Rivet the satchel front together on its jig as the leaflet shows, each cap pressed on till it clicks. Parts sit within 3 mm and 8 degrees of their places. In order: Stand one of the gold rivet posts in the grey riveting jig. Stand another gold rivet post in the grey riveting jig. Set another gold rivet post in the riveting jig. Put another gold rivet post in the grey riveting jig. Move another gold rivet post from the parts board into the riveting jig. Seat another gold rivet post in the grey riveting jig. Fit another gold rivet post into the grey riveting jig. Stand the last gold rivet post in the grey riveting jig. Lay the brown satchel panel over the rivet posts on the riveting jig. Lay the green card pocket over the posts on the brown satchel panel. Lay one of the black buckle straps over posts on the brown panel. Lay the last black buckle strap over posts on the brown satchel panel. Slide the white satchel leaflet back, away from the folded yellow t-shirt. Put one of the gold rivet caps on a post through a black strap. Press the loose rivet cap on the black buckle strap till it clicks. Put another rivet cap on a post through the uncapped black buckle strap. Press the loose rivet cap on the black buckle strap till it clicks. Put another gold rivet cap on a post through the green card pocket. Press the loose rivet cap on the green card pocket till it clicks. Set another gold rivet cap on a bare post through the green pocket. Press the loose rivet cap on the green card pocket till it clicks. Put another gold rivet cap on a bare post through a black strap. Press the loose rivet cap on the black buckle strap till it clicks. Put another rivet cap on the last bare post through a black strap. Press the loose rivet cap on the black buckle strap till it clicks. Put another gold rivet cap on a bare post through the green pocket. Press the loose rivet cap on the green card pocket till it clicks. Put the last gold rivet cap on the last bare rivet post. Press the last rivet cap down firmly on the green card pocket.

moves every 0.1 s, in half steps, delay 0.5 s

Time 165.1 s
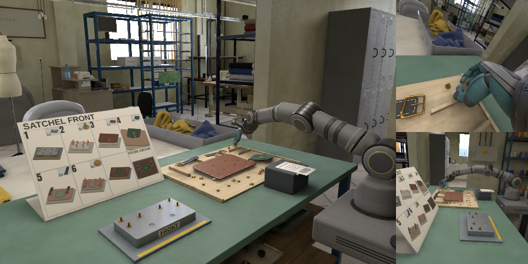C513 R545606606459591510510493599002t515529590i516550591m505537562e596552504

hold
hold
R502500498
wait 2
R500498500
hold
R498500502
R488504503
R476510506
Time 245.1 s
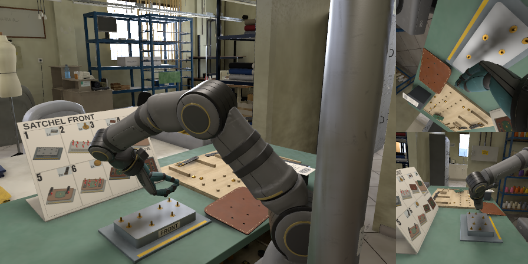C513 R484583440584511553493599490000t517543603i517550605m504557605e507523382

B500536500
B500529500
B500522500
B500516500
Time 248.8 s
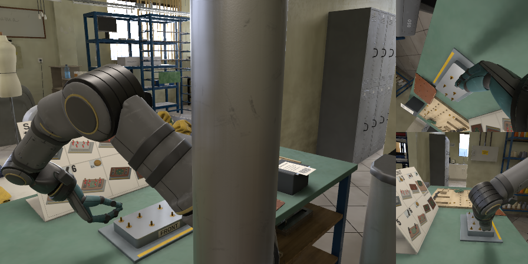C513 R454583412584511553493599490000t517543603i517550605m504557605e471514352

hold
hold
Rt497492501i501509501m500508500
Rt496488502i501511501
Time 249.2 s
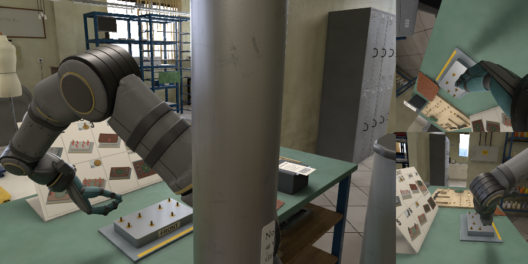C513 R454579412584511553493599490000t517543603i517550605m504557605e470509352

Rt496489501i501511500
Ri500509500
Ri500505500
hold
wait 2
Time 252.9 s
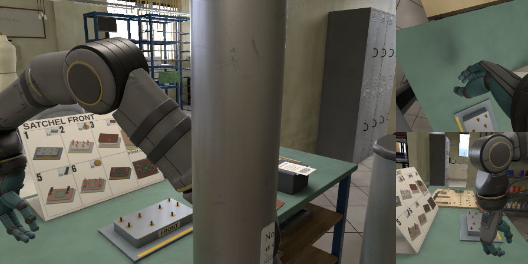C513 R422580378570566472439575524021t513531604i518564605m504565605e473506352

B500445500
B500439500
B500434500
B500430500
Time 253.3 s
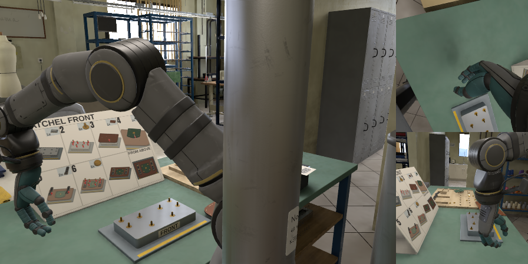C513 R429580384570566472439575524021t513531604i518564605m504565605e480506358

B500428500
B500426500
B500425500
B500425500
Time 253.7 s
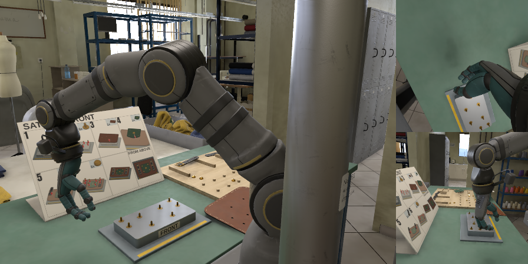C513 R445580400570566472439575524021t513531604i518564605m504565605e495506373

B499427500
B499430500
B500434500
B500439500
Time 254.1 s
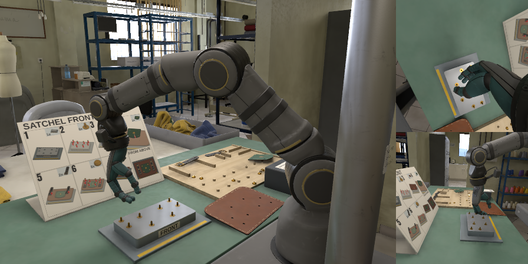C513 R466580420570566472439575524021t513531604i518564605m504565605e517506394

B500444500
B500450500
B500457500
B500465500
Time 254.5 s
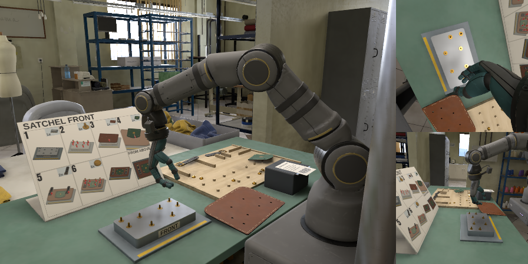C513 R489580441570566472439575524021t513531604i518564605m504565605e539507414

B500474500
B500482500
B500491500
hold
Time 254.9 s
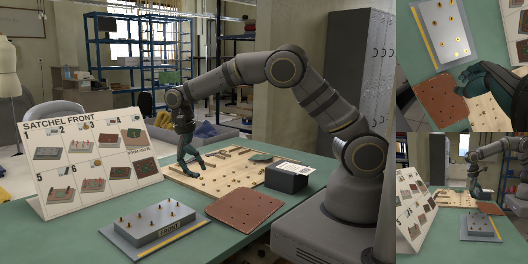C513 R506580457570566472439575524021t513531604i518564605m504565605e556506431

hold
hold
hold
R502520502
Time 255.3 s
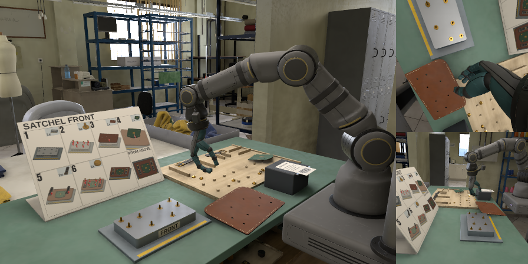C513 R514580465570566472439575524021t513531604i518564605m504565605e564506439

R502544502
R502574502
R502586504
R502580504
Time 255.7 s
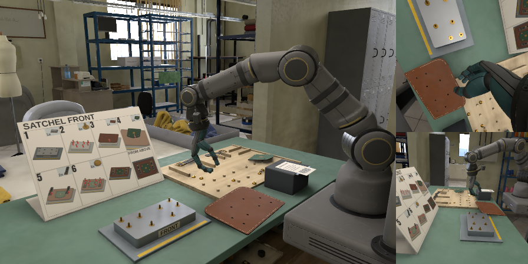C513 R514580465570566472439575524021t513531604i518564605m504565605e565506439

R502558502
R500530502
R502512500
hold
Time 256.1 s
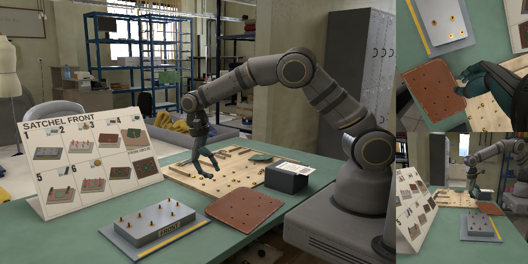C513 R514587466570566472439576524021t513531604i518564605m504565605e563508440

hold
R500498502
hold
hold
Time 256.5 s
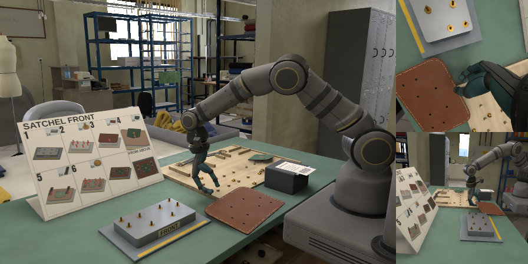C513 R515598466570565472439576524021t513531604i518564605m504565605e559512441

hold
R506510498
R508522495
R512534493500502500500
R510536493
R513528491
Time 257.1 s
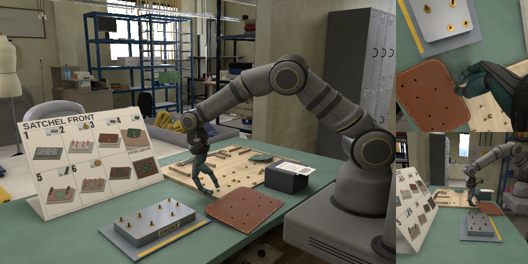C513 R514599466570566472439575524021t513531604i518564605m504565605e559512441

R515518489
R519508487
R521502484m499500500
R523502484m499502500
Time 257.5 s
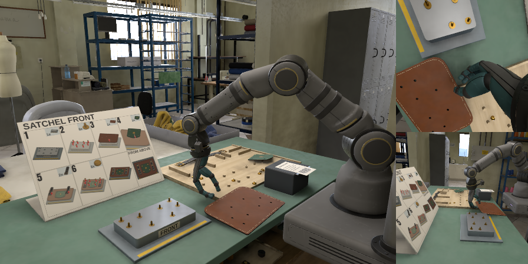C513 R516603465570566472439576524021t513531604i518564605m504565605e559513441

R523500484m499503501
R519496487498500496500m500505501
R511490491495500490500m500506502
R504488498490500479500m501506501
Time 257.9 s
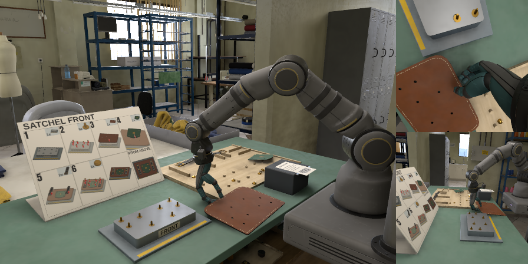C513 R518606463570566472439575525020t513531604i518564605m504563605e559512440

R496486502488500469500m502503500
R492488505485500461500m501498499
R490488505483500461500m500496499
R492492505486500467500i500499499m499496499
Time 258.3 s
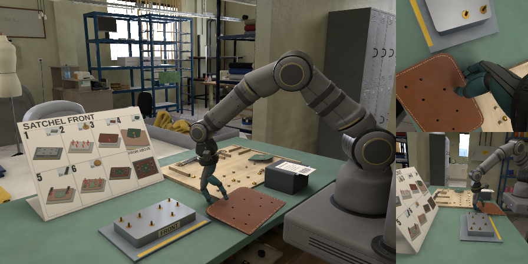C513 R521606460570566472439575525021t513531604i518565605m503564605e561509439

R496494504488500477500i500498499
R498496502495500486500
Ri500498500
R500498502500500498500i500499501
